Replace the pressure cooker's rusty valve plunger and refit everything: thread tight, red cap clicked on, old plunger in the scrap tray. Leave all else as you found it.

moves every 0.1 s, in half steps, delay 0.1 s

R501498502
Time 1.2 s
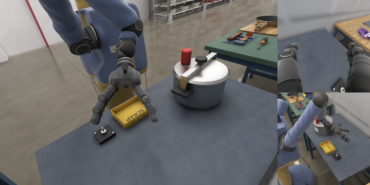C537 R480586333498549413400491497152t500408677i515590678m485590678e424457386

B495502500
R500496504 B482505500
B468509501
B461511501
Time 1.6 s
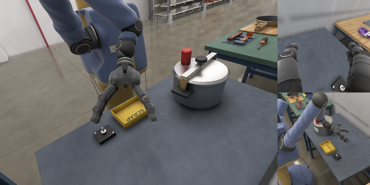C537 R478587337498550413400491497152t500408677i515590678m485590678e423456389

B464511501
B475508500
hold
R504506491
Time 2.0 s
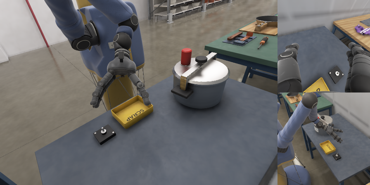C537 R475586352498549413400491497152t500408677i515590678m485590678e419457403

hold
hold
hold
R507492515501502497500t500506500i500494500m500494500e508494509
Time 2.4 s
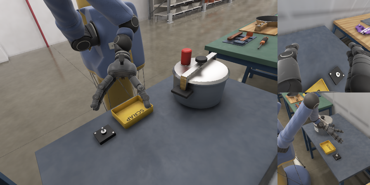C537 R475587351498550413400491497152t500408677i515590678m485590678e419457403

R516494523505504492500t500512500i500488500m500488500e508486521
R531488542516506481500t500511500i500489500m500489500e467482518
R541482559531508469500t500510499i500490499m500490499e412486502
R542478564542510462500t500507499i500490499m500490499e367500483
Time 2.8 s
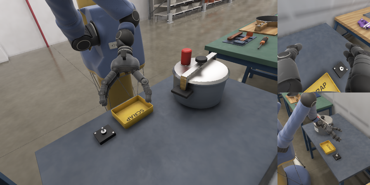C537 R480585357500556417400501500136t500420677i515578679m485578679e418453407

R539480560550510460500t500506500i500489500m500489500e345520466
R541480559556512458500t500506500i500488500m500488500e342538457
R552478569567520452500t500507500i500488500m500488500e349556450
R560476578572530449500t500508500i500488500m500488500e369568447
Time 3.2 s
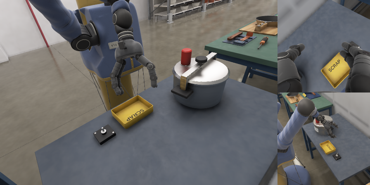C537 R489582370514580442405527515114t500428677i515565678m485565678e391455403

R562474586566540455500t500508500i500488500m500488500e415558454
R563474591554546462500t500508500i500488500m500488500e466538467
R567476593539552471500t500509500i500488500m500488500e516508488
R565476594527558479500t500509500i500495500m500495500e550486505
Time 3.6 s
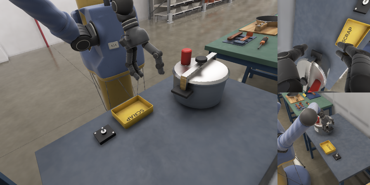C537 R502578389528592472427539556090t500438677i515550678m485550678e376464396

R565476594522560482500t500510500i500495500m500495500e568476515
R565478594520560483500t500509500i500496500m500496500e574472520
R564478592517558482500t500511500e577472526
R564478592517558482500t500509499i500491499m500491499e576474528
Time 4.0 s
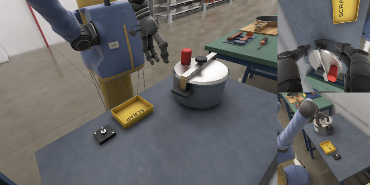C537 R514574406529592474459536584074t500448677i515545678m485545678e390458400

R564478592521554480500t500503500i500499500m500499500e565484521
R563478590524548478500t500508499i500495499m500495499e550494509
R560478590530544477500t500501500i500503500m500503500e538506493
R559480588533538477500e530514484
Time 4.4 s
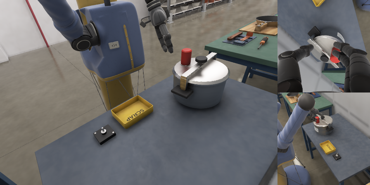C537 R529569428532592476505523597058t500458676i515539677m485539677e406453407

R555482581529530482500e531514486
R547482569523522488500e531510490
R536486551515514493500e526506496
R522492531509508495500e515504498
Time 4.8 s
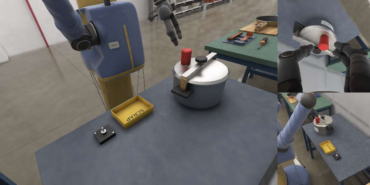C537 R540565444539591486528503596062t500457676i515542678m485542678e414454406

R509496515e505504497
Re499504494
R499498503500500500500
hold
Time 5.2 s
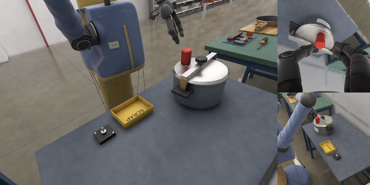C537 R542565446540591487530500595062t500457676i515542678m485542678e416453407

R502500503t500501500
R506508499500506500500t500500501
R511516495500514500500
R516524492500528500500
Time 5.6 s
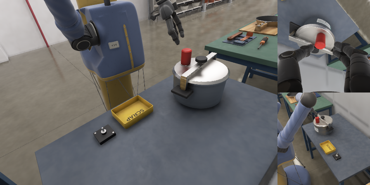C537 R542566446539591486533500594062t500457677i515542678m485542678e417454407

R521530489498542501500i500500501m500500501
R525540487498546501500e574496532
R526548484498542501500e572502526
R523552484499524498500
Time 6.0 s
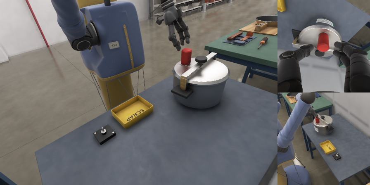C537 R547574443533591476558500581063t500457677i515542678m485542678e430453411

R519550486499508498500
R512538488
R507522496
R504508502
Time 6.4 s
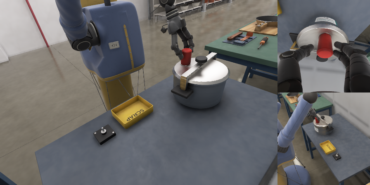C537 R550583439532591473564500577062t500457677i515542678m485542678e440457411

hold
hold
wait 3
R501496506
hold
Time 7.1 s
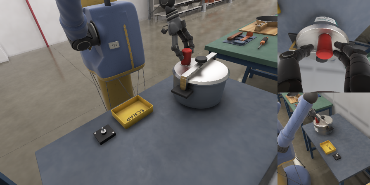C537 R551584439532591473564500577062t500457677i515542678m485542678e441457410

hold
hold
Rt500506500i500494500m500494500
Rt500513500i500487500m500487500
Rt500513500i500487500m500487500
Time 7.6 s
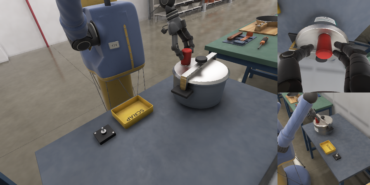C537 R551584439532591473564500577060t500458677i515541679m485541679e441457410

Rt500504499i500497499m500497499
Rt500511496i500494498m500491497
Rt500525490i500484494m500480493
Rt500537483i500473490m500470489
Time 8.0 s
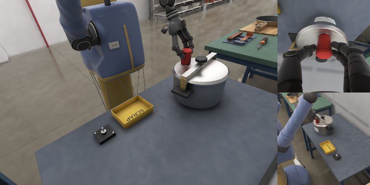C537 R551584439532591473564500577044t500466677i515532678m485534678e441457410

Rt500535484m500470490
R502494503t500536484i500473491m500468489
R500486504
R500474507e489488509
R500454507e479480515
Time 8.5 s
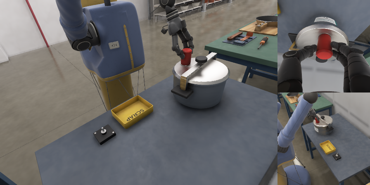C537 R551584439532591473564500577040t500469675i515530677m485534678e441457410

R500448504e475482513
R501460502
R502476499
hold
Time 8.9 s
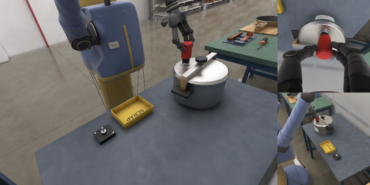C537 R551575440532591473564500577040t500469675i515530677m485534678e436453413

R501496502
hold
hold
R499486503
R501472502
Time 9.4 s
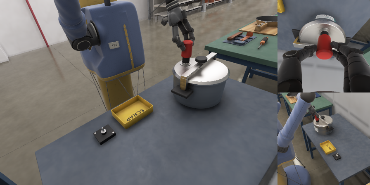C537 R551574440532591473564500577040t500469675i515530677m485534678e435453413

R502456503
R501450502
R501456486e475490506
R500468465
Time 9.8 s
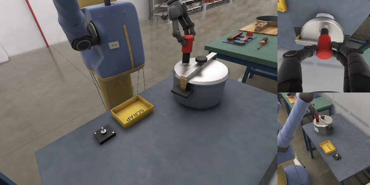C537 R551566439532591473564500577040t500469675i515530677m485534678e432451415

R500480434
R498490409501502497500e462522458
R497504396501502494500e460528450
R498512393500502493500e461534444
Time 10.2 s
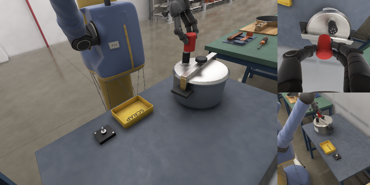C537 R550562426532591474564499577040t500469675i515530677m485534678e425452410

R496522394499502494500e467540443
R498530393500502496500e469544442
R498534398500502496500e475544445
R498542398500504496500e478546445
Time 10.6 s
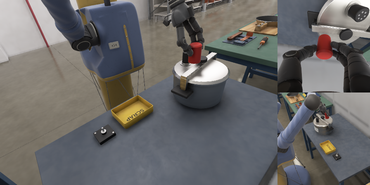C537 R550566403536590474565496576040t500469675i515530677m485534678e417460399

R497548403e485548448
R497552403501504497500e488548451
R497556408e493548455
R498560409499504498500e496550455
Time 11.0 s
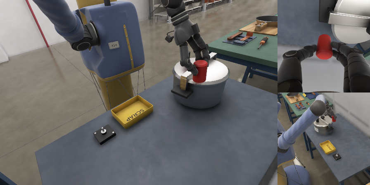C537 R549576381537589474567494574040t500469675i515530677m485534678e414470388

R499564411498504501500e505552459
R498568417498504504500e515550463
R500572420498504504500e521548466
R499574423496504505500e526546470
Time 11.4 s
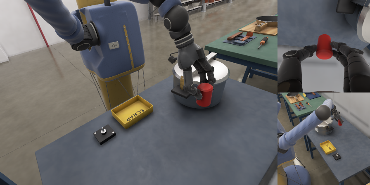C537 R549591361535590474569494573040t500469675i515530677m485534678e415480380

R498580428497504507500e532548471
R500586434497504507500e536552471
R499586444496504505500e534554472
R500584458e522570463
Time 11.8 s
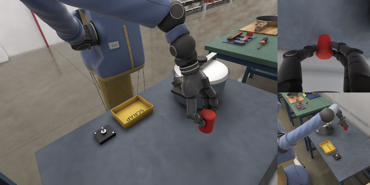C537 R549608344530591472571498571040t500469675i515530677m485534678e421489374

R500572477497502502500e509578457
R499554494
R499532503
R501516506499500498500
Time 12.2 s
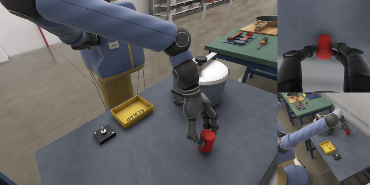C537 R548624337528591470572501569040t500469675i515530677m485534678e424502367

R502506503
hold
hold
hold
